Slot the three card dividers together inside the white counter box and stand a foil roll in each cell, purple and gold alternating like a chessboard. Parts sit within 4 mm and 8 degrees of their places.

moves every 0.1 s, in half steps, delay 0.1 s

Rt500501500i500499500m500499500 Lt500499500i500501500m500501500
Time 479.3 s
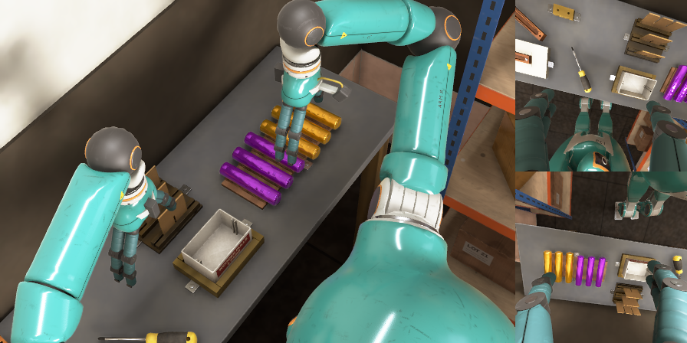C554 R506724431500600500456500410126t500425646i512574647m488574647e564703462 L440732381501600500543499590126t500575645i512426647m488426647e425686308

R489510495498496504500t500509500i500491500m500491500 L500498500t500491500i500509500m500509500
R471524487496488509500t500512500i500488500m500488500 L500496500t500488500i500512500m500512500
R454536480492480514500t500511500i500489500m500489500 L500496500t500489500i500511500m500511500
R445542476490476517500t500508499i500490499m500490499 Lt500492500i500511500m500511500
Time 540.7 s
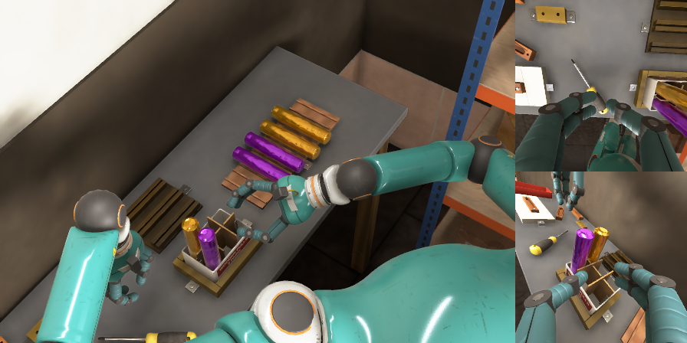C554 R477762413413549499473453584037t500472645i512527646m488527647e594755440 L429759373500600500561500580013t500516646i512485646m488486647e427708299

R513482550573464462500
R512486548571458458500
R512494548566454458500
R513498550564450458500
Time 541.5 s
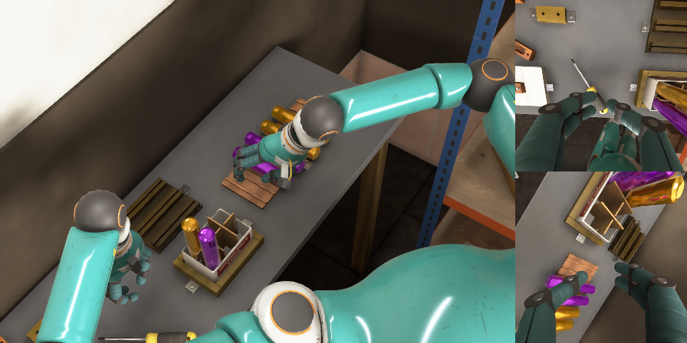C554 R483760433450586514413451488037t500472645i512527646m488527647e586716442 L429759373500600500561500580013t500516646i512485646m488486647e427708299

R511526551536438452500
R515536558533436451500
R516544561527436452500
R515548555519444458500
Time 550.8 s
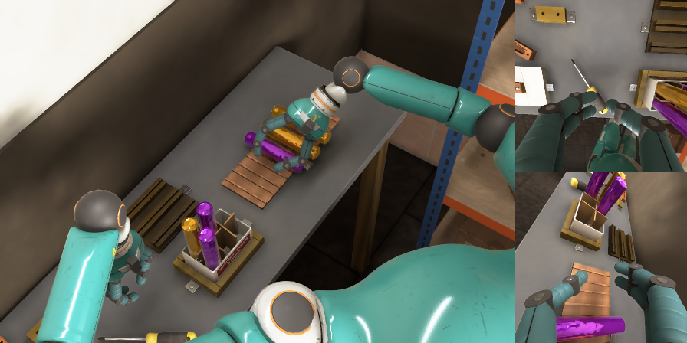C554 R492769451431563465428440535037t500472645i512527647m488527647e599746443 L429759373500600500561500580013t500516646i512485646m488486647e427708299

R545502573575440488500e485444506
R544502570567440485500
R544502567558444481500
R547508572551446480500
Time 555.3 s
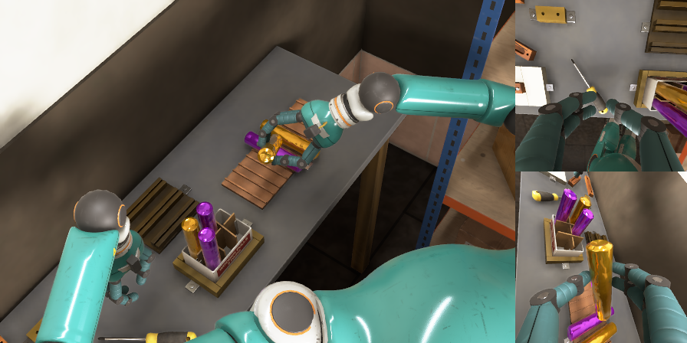C554 R491748436416553493458441569025t500478645i512521646m488521646e611741445 L429759373500600500561500580013t500516646i512485646m488486647e427708299

R466486427434528526500
R460488419440522523500
R453488412443520521500e432588457
R453490423456514516500
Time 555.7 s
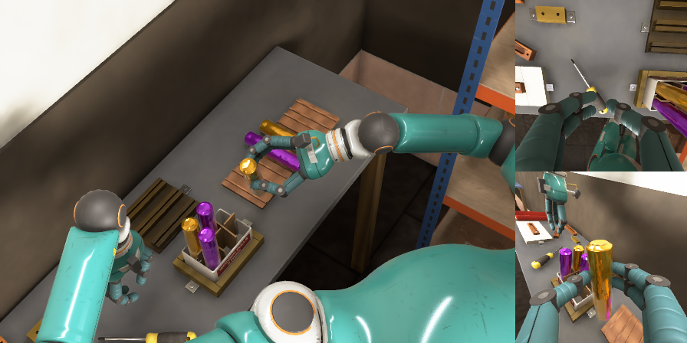C554 R483745420406532493484477596025t500478645i512521646m488521646e603759440 L429759373500600500561500580013t500516646i512485646m488486647e427708299

R455496440470508511500
R464506467485504506500
R475510486
R486508496
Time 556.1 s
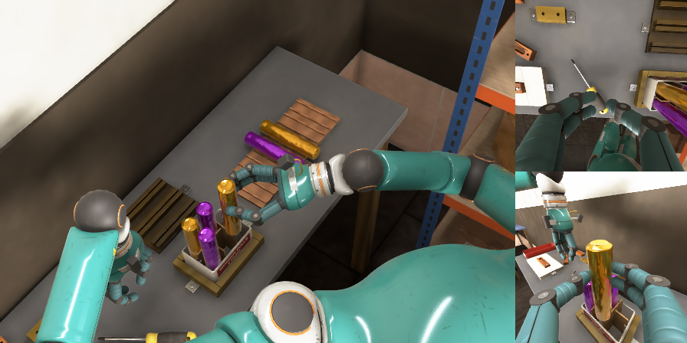C554 R473744407403522493493500600025t500478645i512521646m488521646e590771431 L429759373500600500561500580013t500516646i512485646m488486647e427708299

hold
R500500500
hold
R498502501
R492510502499500498500
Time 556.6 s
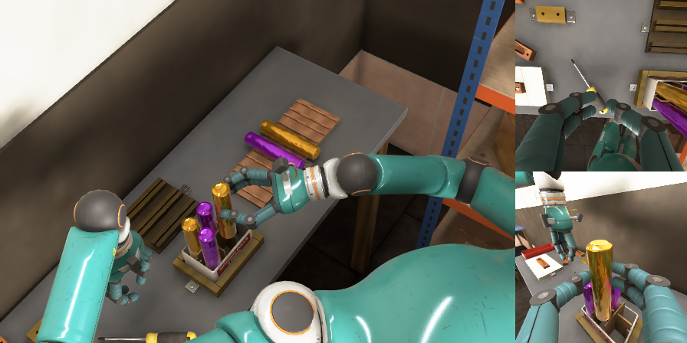C554 R472745406403522493493500600025t500478645i512521646m488521646e589772430 L429759373500600500561500580013t500516646i512485646m488486647e427708299

R485520501497500499500
R487530500
R491538500
R496550500e512522489
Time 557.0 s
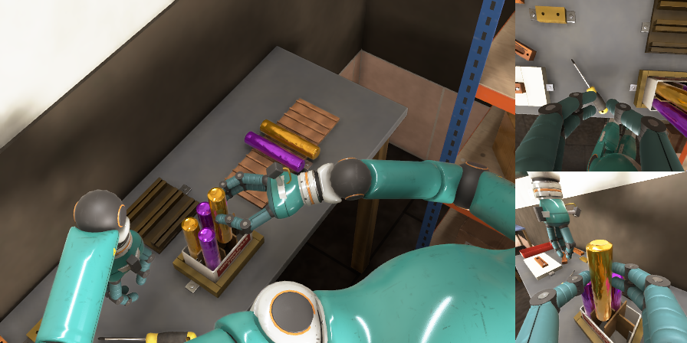C554 R469750406403522493493501600025t500478645i512521646m488521646e588774428 L429759373500600500561500580013t500516646i512485646m488486647e427708299

R498562501
R501568502
R500568500
R499552498
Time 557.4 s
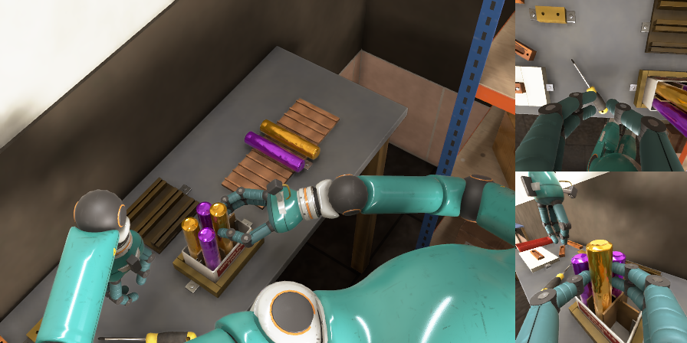C554 R469764407403522493493501600025t500478645i512521646m488521646e592780425 L429759373500600500561500580013t500516646i512485646m488486647e427708299

R499530498t500513495i500490497m500491497
R500514500t500504498i500497499m500497499
Rt500499500i500501500m500501500
Rt500498500i500502500m500502500
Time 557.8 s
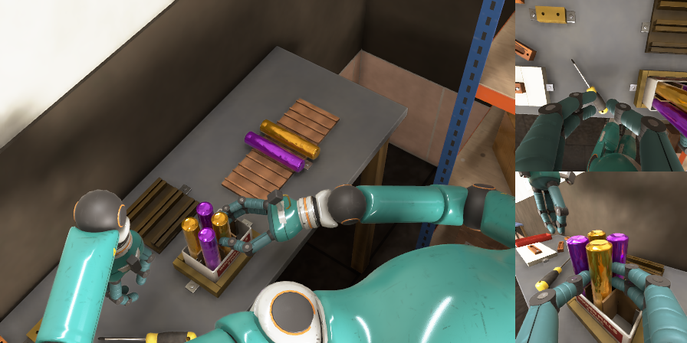C554 R469770407403522493493501600028t500477645i512522646m488522646e594784422 L429759373500600500561500580013t500516646i512485646m488486647e427708299

R500502500t500497500i500503500m500503500
Rt500497500i500503500m500504500
Ri500503500m500502500
Rt500498500m500502500
hold
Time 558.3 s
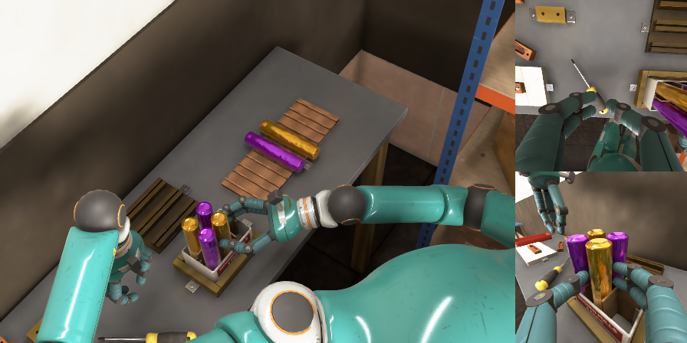C554 R469770407403522493493501600035t500473645i512526647m488525646e594784422 L429759373500600500561500580013t500516646i512485646m488486647e427708299

Ri500501500
Rm500501500
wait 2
R513498500
R529496503
R543494513504500498500e540488520
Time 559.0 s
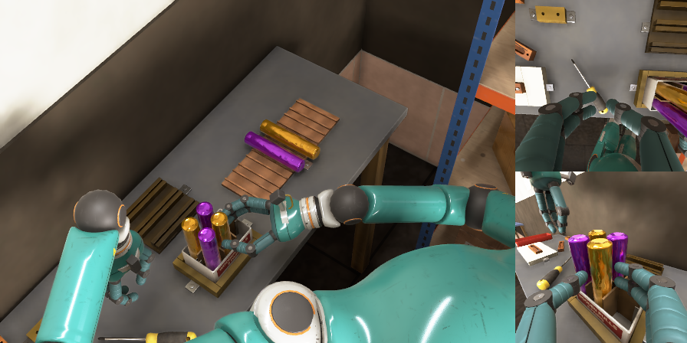C554 R471770406403522493493501600037t500472645i512527647m488527646e595784422 L429759373500600500561500580013t500516646i512485646m488486647e427708299

R552494525511498494500
R552498547532490488500
R549500567552482482500
R542502575560478477500
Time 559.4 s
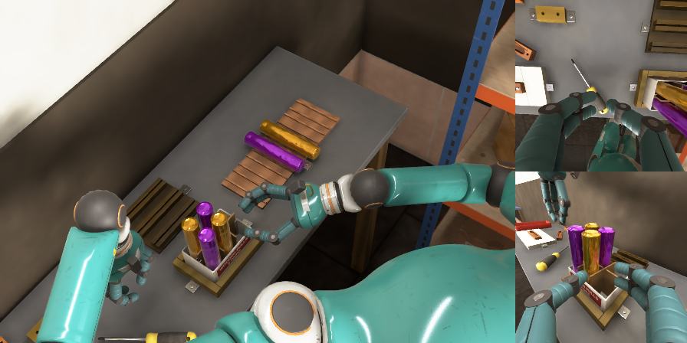C554 R481769414405530493488484598037t500472645i512527647m488527646e605777430 L429759373500600500561500580013t500516646i512485646m488486647e427708299

R535504574562474476500
R530502570566468474500
R526502567569462473500
R526502566567458474500
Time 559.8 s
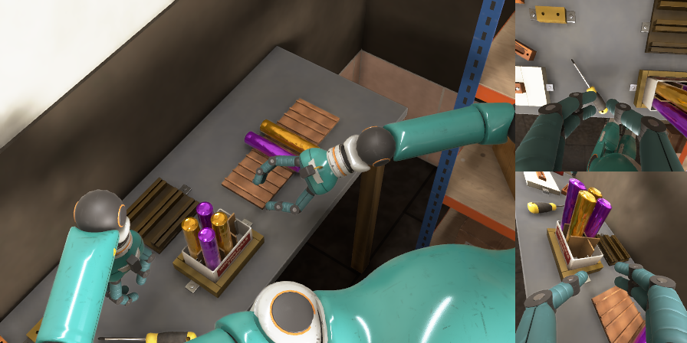C554 R489770430414550493463446575037t500472645i512527647m488527646e613746444 L429759373500600500561500580013t500516646i512485646m488486647e427708299

R524502562563456474500
R523502560559452471500
R523502560558448472500
R524502562556442473500
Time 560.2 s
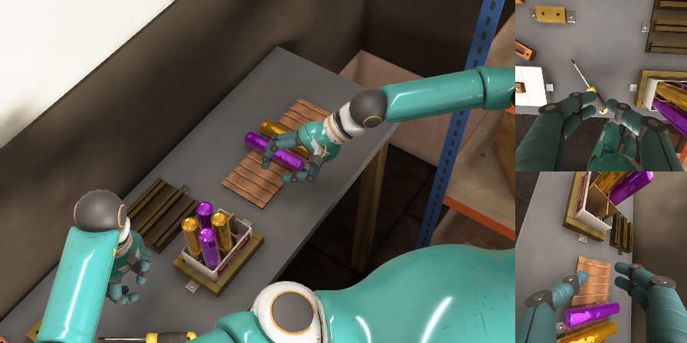C554 R495770444428569494432432527037t500472645i512527647m488527646e611725446 L429759373500600500561500580013t500516646i512485646m488486647e427708299

R524502567554436469500
R524502567549436469500
R525504564542438473500
R527506569537440476500
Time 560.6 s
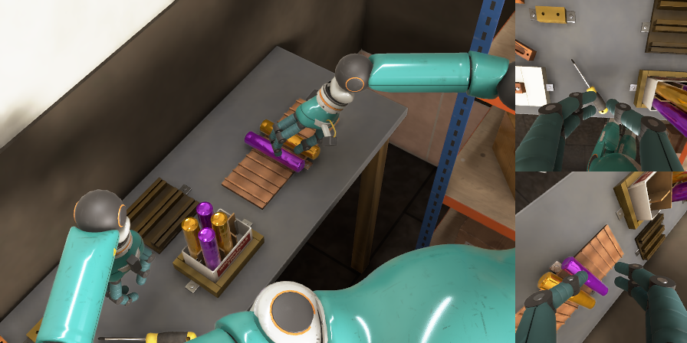C554 R502771460450587494421452462037t500472645i512527647m488527646e603721446 L429759373500600500561500580013t500516646i512485646m488486647e427708299

R529508577533440476500
R527514572526446477500
R520520555519458481500
R511524535512474489500e472500494
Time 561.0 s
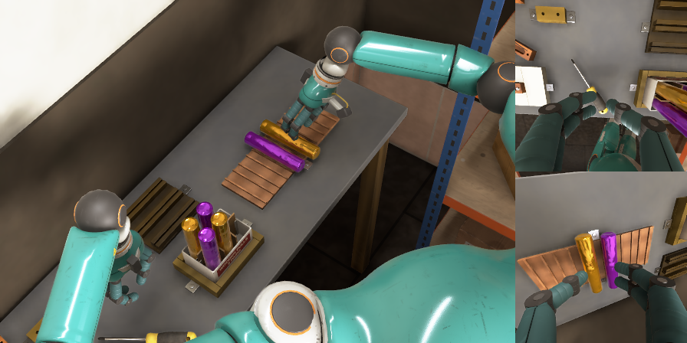C554 R507773473465594495436472429037t500472645i512527647m488527646e595721445 L429759373500600500561500580013t500516646i512485646m488486647e427708299

R503526514507488496500
R499520503
hold
hold
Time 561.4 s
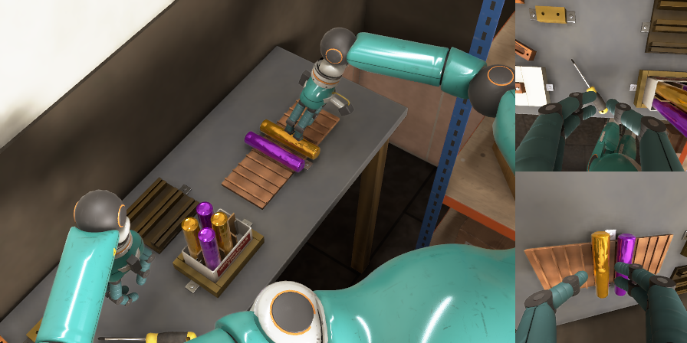C554 R508778476469595496441477422037t500472645i512527647m488527646e592722444 L429759373500600500561500580013t500516646i512485646m488486647e427708299

hold
hold
R499512498
R498526496499502498500
R496538493
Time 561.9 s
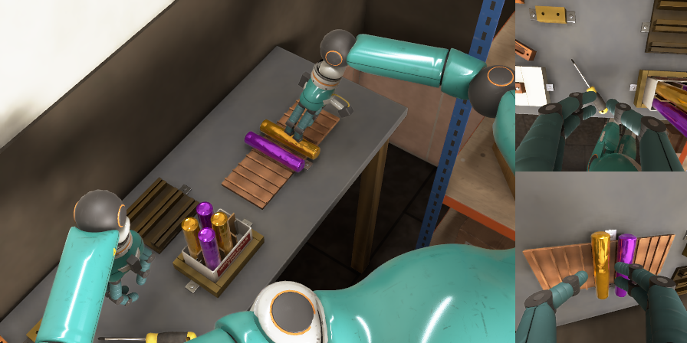C554 R508780476469595496441478422037t500472645i512527647m488527646e592723444 L429759373500600500561500580013t500516646i512485646m488486647e427708299

R494544492500502500500
R496540493
R497530495t500504500i500496500m500497500
R497518495i500495500m500496500
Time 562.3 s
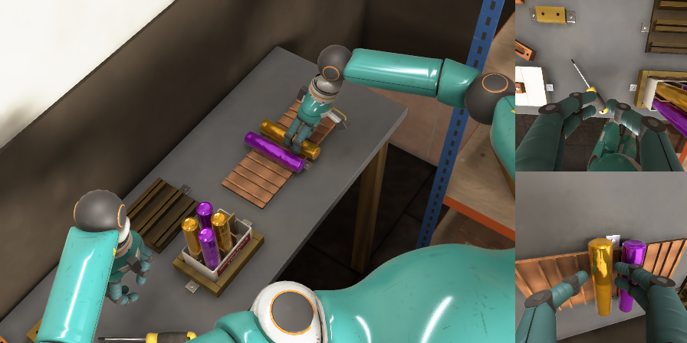C554 R507788475469595496440478423037t500472645i512527647m488527646e591727444 L429759373500600500561500580013t500516646i512485646m488486647e427708299

R498508496t500505500i500495500
R499504498t500504500i500495500m500496500
Rt500499500i500499500m500496500
Rt500500501m500501500
Rt500507498i500495498m500497499
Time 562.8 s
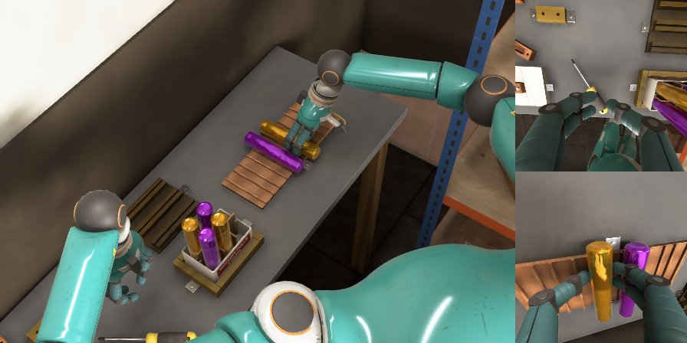C554 R507789474469595497440478423029t500476645i512522647m488522646e591729444 L429759373500600500561500580013t500516646i512485646m488486647e427708299

R500500500t500513496i500490497m500492498
R501488502t500518493i500486495m500487496
R502470504t500516494
R498448496t500516494i500486496
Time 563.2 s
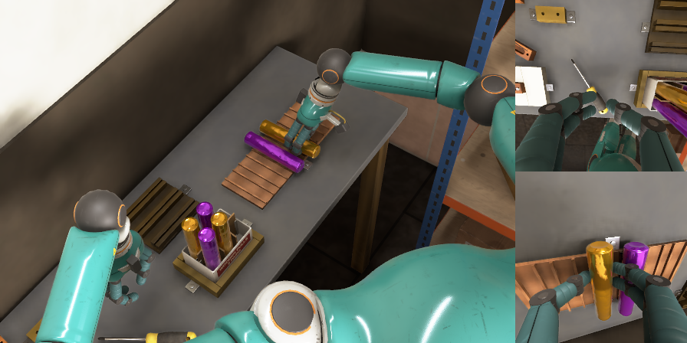C554 R507788474469595496440478423026t500478645i512522646m488522646e591728444 L429759373500600500561500580013t500516646i512485646m488486647e427708299

R489432483498502501500e499458498
R474420464493512504500m500488496e498454496
R463416447485522510500e496456497
R463426443474534516500
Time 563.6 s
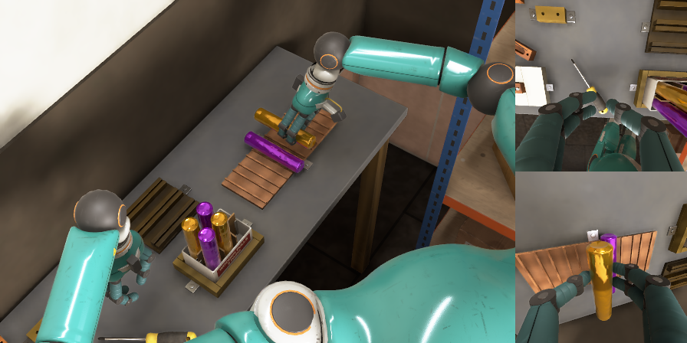C554 R503773469467594495436473428026t500478645i512521646m488522646e591720444 L429759373500600500561500580013t500516646i512485646m488486647e427708299

R466438448465544519500
R468448451449554520500
R467452450439562521500
R469458449431562518500e526518507
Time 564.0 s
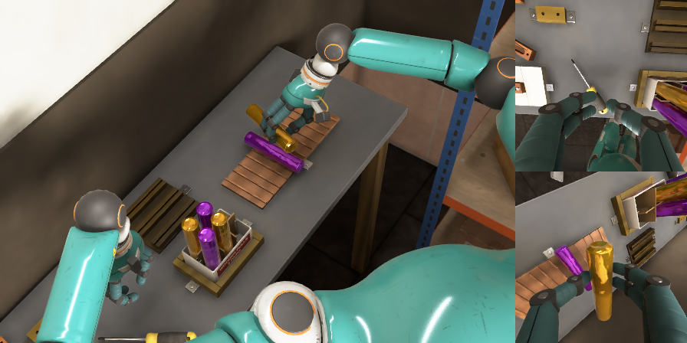C554 R495759457450585482422447467026t500478645i512521646m488522646e593717444 L429759373500600500561500580013t500516646i512485646m488486647e427708299

R469464449427558516500e523522506
R467468450423554513500e521530505
R467474450419550509500e518536504
R468478451418542507500e511540503
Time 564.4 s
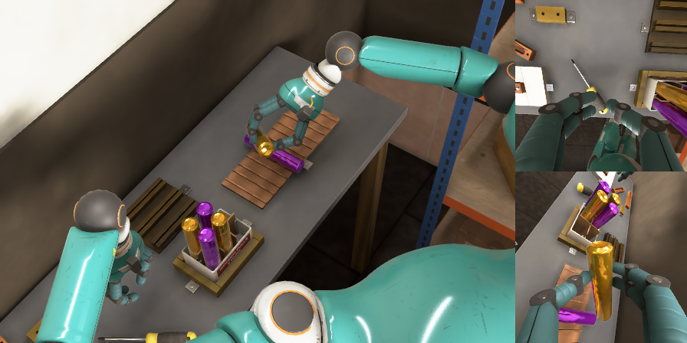C554 R487751445430563466428439534026t500478645i512521646m488522646e598722445 L429759373500600500561500580013t500516646i512485646m488486647e427708299

R468484451420534503500
R464486444426528501500
R458486438430522501500
R452492435436516500500
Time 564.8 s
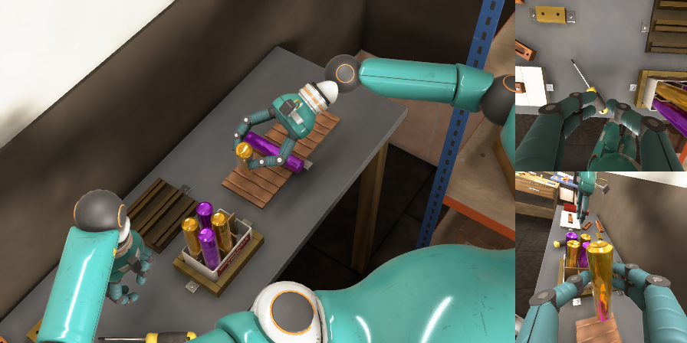C554 R479746433419538455443472577026t500478645i512521646m488522646e599731445 L429759373500600500561500580013t500516646i512485646m488486647e427708299

R451498442447510498500
R460504458468506499500
R474508476487504500500e477524492
R487506489
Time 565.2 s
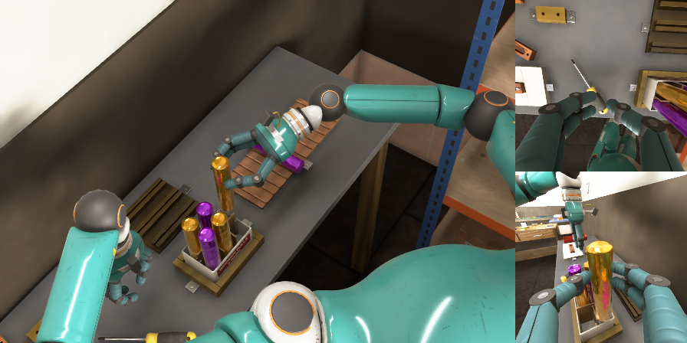C554 R470746422416523450449500586026t500478645i512521646m488522646e593739444 L429759373500600500561500580013t500516646i512485646m488486647e427708299

hold
hold
R493506499499500498500
R485514497500500496500
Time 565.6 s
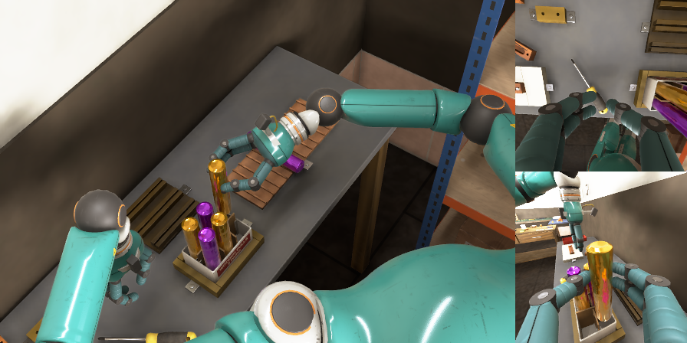C554 R469747422416522451449500586026t500478645i512521646m488522646e591741443 L429759373500600500561500580013t500516646i512485646m488486647e427708299

R485524497
R492536497
R499552498
R500564500
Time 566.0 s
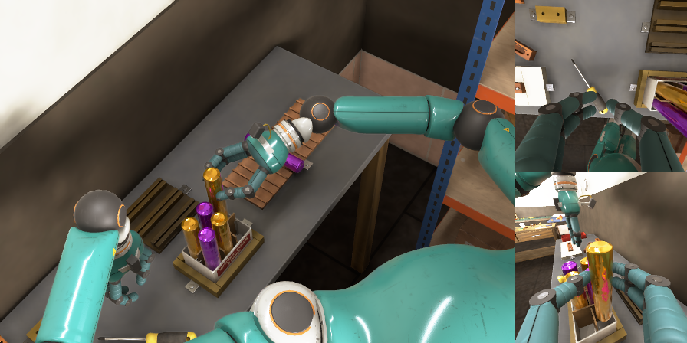C554 R466753421416524451449501586026t500478645i512521646m488522646e588743442 L429759373500600500561500580013t500516646i512485646m488486647e427708299

R500566500
R500558500e499536489
R500542500e498522492
R500526500t500512496i500490497m500491497e499514494
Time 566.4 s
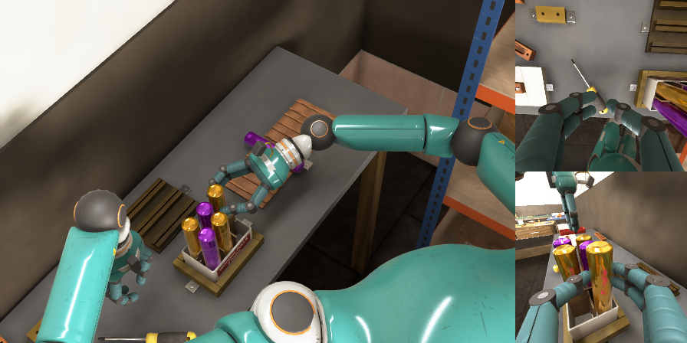C554 R466766421416524451449501586026t500478645i512521646m488522646e588752439 L429759373500600500561500580013t500516646i512485646m488486647e427708299

Rt500504499i500496499m500497499e499506498
R502504499t500499500i500501500m500501500
Rt500498500i500502500m500502500
R500504500t500497500i500503500m500503500
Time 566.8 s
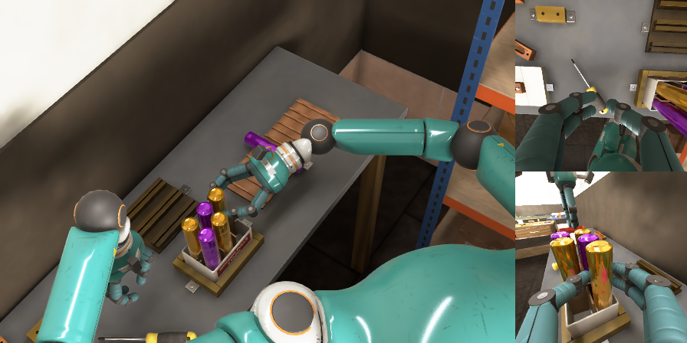C554 R466768421416524451450501586029t500477645i512523647m488523646e588754439 L429759373500600500561500580013t500516646i512485646m488486647e427708299

Rt500497500i500503500m500503500
hold
Rt500498500i500502500
hold
Rt500499500m500501500
Rt500499500
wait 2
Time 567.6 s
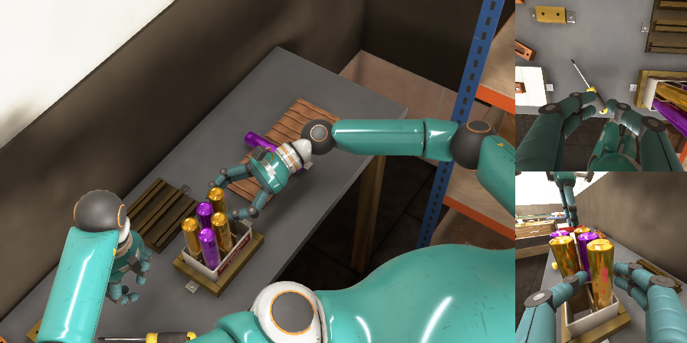C554 R466769421416524451450501586037t500472645i512527647m488527646e588754438 L429759373500600500561500580013t500516646i512485646m488486647e427708299

R513498507
R527496517
R542494532507498501500
R550494544521496500500
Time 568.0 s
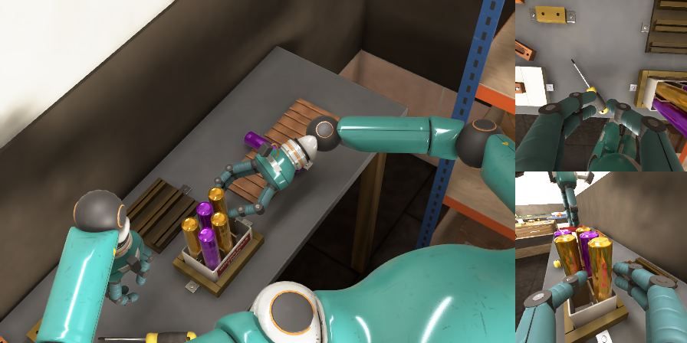C554 R470768424416524451449501586037t500472645i512527647m488527646e591754439 L429759373500600500561500580013t500516646i512485646m488486647e427708299

R549496551549490499500e536450522
R542498555576484498500e526426523
R534500552587476497500e512420519
R528502549589468494500e498422513
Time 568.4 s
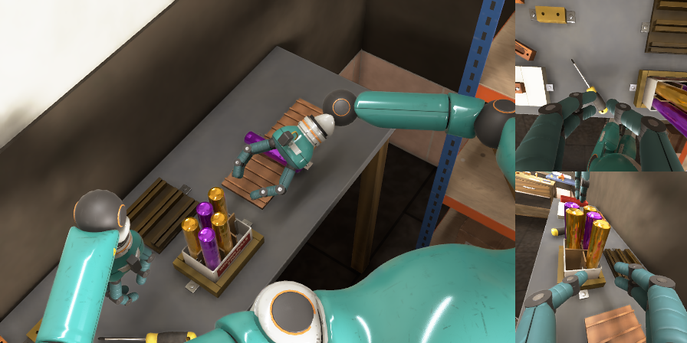C554 R481768436422548460440460569037t500472645i512527647m488527646e599741444 L429759373500600500561500580013t500516646i512485646m488486647e427708299

R524502546589462489500e486426507
R522502545586458487500e480428501
R522502545580452480500
R522502542577446475500
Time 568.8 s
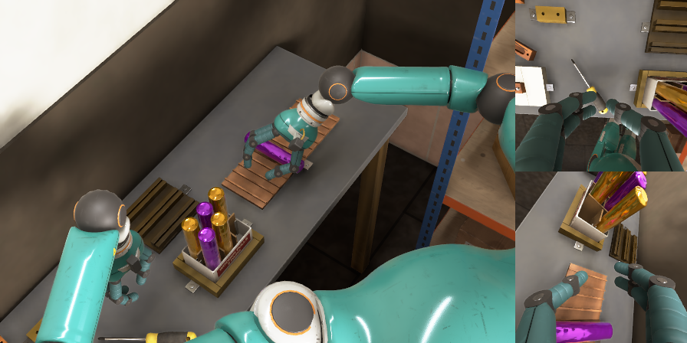C554 R486769445436573476423439520037t500472645i512527647m488527646e597729445 L429759373500600500561500580013t500516646i512485646m488486647e427708299

R522504542572442473500
R522502542567438469500
R524506546561436466500
R523510549555436462500e454466481
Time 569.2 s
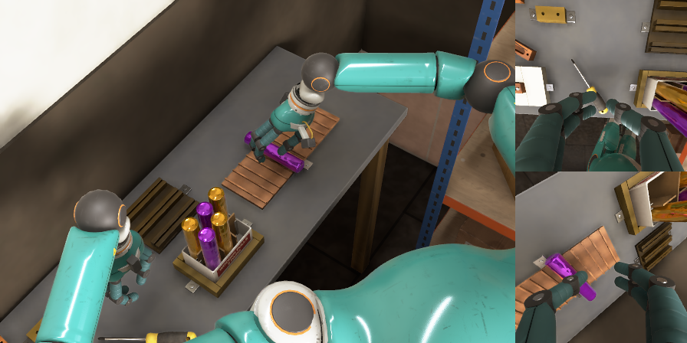C554 R492770455460592497419463455037t500472645i512527647m488527646e589718443 L429759373500600500561500580013t500516646i512485646m488486647e427708299

R522518545542444464500e457476482
R520522537530456471500
R514528522518476482500
R505528509505492493500
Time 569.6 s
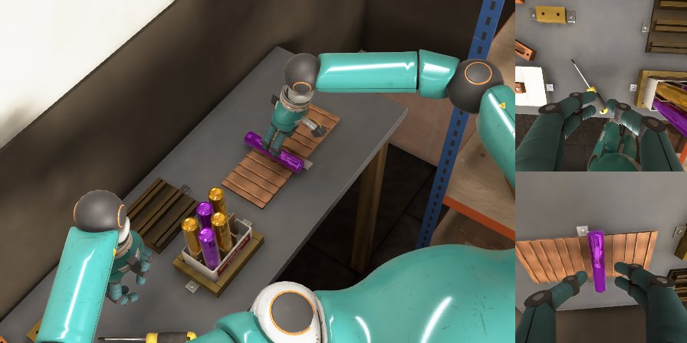C554 R497774465481597513438498421037t500472645i512527647m488527646e580714440 L429759373500600500561500580013t500516646i512485646m488486647e427708299

R501518502
hold
hold
hold
R499512498501502502500
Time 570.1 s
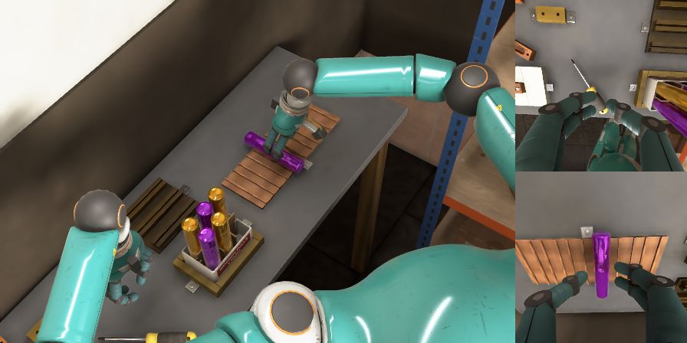C554 R497777465483598513439500420037t500472645i512527647m488527646e579715439 L429759373500600500561500580013t500516646i512485646m488486647e427708299

R499526498
R500540500501502502500
R500546500501502502500
R502542499501502502500
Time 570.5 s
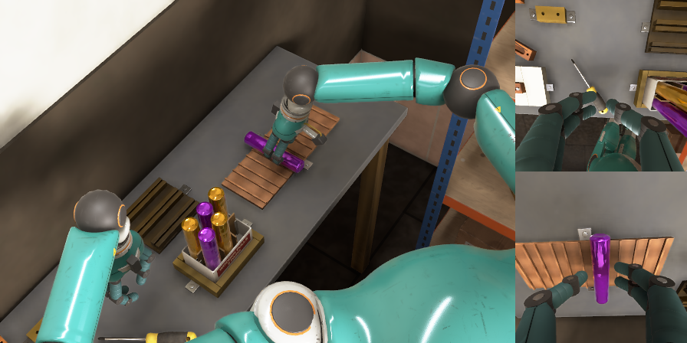C554 R497783465482597514438500421037t500472645i512527647m488527646e579718440 L429759373500600500561500580013t500516646i512485646m488486647e427708299

R500530500t500504500i500496500m500497500
R500518500i500495500m500496500
R500510500t500504500i500495500
Rt500504500i500495500m500496500
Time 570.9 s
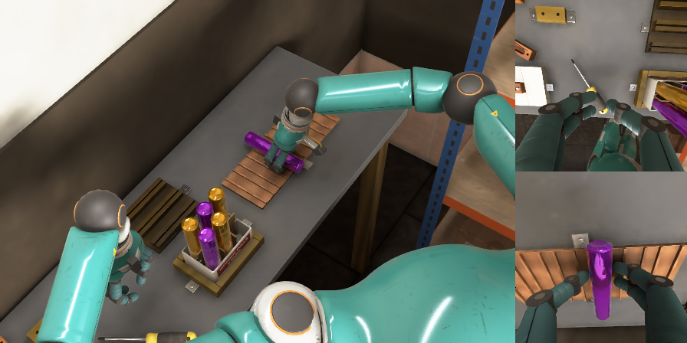C554 R497790465481597515438500422032t500475645i512524647m488525646e579722440 L429759373500600500561500580013t500516646i512485646m488486647e427708299

Rt500504500i500495500m500496500
Rt500499500i500500499m500496500
Rt500503499i500497499m500499500
R500498500t500510497i500492498m500495499
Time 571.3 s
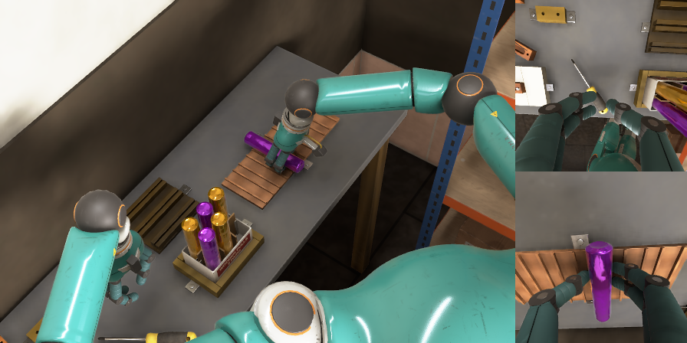C554 R497790465481597515438500422029t500475646i512522646m488521646e579722440 L429759373500600500561500580013t500516646i512485646m488486647e427708299

R500486500t500517494i500488496m500490497e499486498
R499472498500502500500t500518494i500486496m500488496e499480498
R498456492498508505500t500517494m500487496e505472502
R496446484495516512500i500486496
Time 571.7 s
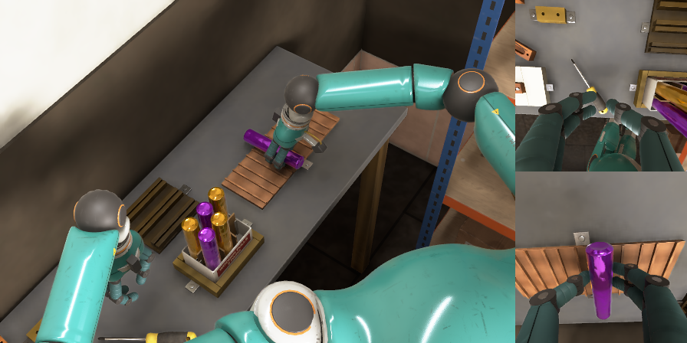C554 R497786465481597515437500423025t500478645i512521646m488521646e579720440 L429759373500600500561500580013t500516646i512485646m488486647e427708299

R492432472488534524500
R490430460478554536500
R491430453470562543500
R490434451464564544500e559476509
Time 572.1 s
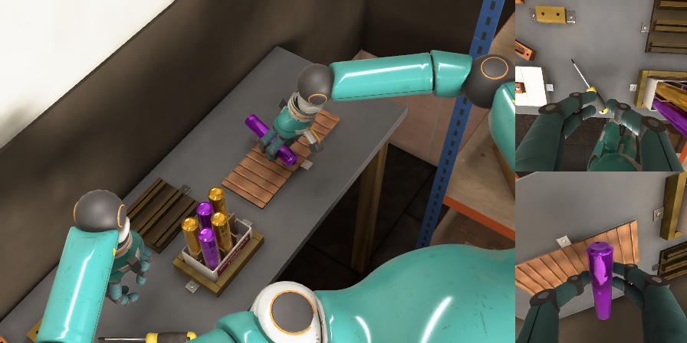C554 R495771458465593512419476447025t500478645i512521647m488521646e587714442 L429759373500600500561500580013t500516646i512485646m488486647e427708299

R488442452459564542500e554488508
R488448452453562543500e554500508
R489456454448560543500e551506507
R490456455444558543500
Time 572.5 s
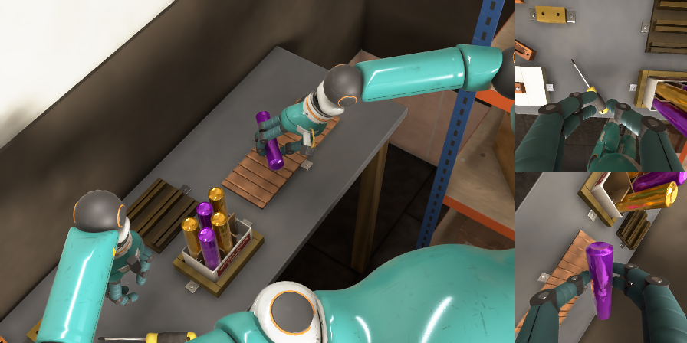C554 R492759447441580507420441500025t500478645i512521647m488521646e599711444 L429759373500600500561500580013t500516646i512485646m488486647e427708299

R489464454438554542500
R489468454433550540500
R489472454429544537500
R489474454427540538500e525556505
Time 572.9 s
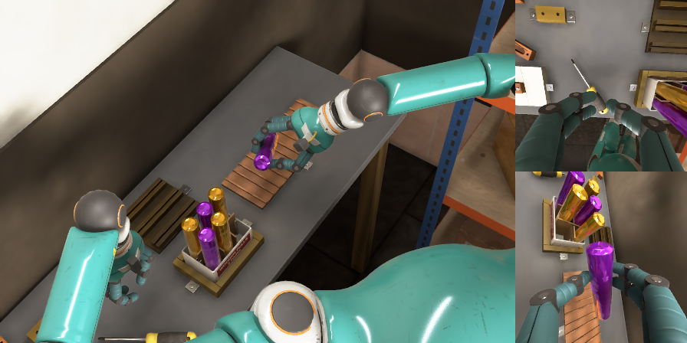C554 R489750437420561502451434558025t500478645i512521647m488521646e608716445 L429759373500600500561500580013t500516646i512485646m488486647e427708299

R487480455427534536500e517576502
R487484455426528532500
R484484448433522528500
R479486439441518525500
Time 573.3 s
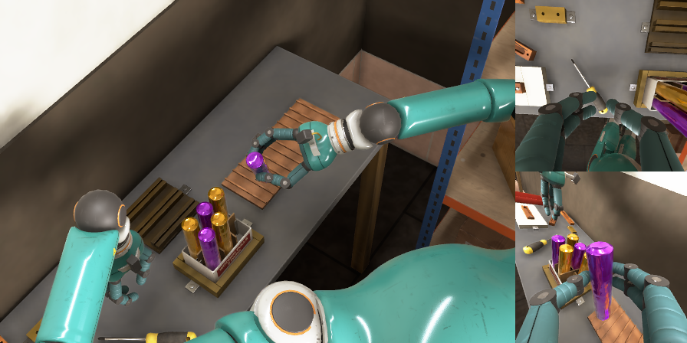C554 R486745425406535495485473595025t500478645i512521647m488521646e611739445 L429759373500600500561500580013t500516646i512485646m488486647e427708299

R472488442451512519500
R468494451463508515500
R468502469478504509500e461550482
R475510486
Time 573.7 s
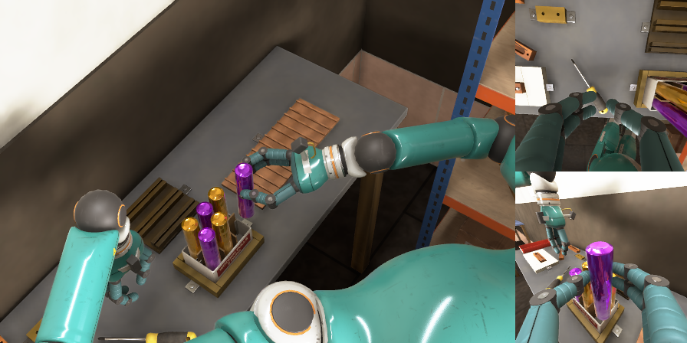C554 R480744415403523493493499600025t500478645i512521647m488521646e604754441 L429759373500600500561500580013t500516646i512485646m488486647e427708299

R486508496
R496504500
hold
hold
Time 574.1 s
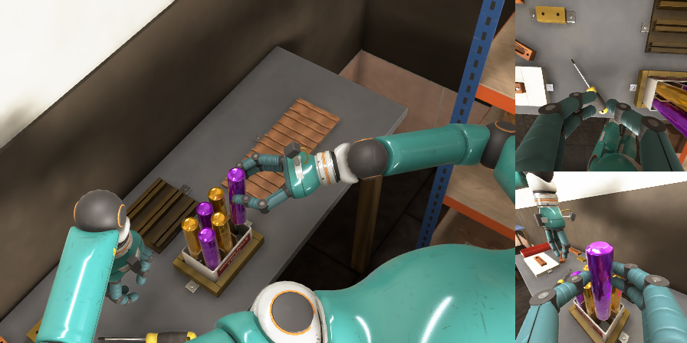C554 R477745414403522493493500600025t500478645i512521647m488521646e600757440 L429759373500600500561500580013t500516646i512485646m488486647e427708299

R492508502500500496500
R485518501499500494500
R485530501499500494500
R489538501500500496500
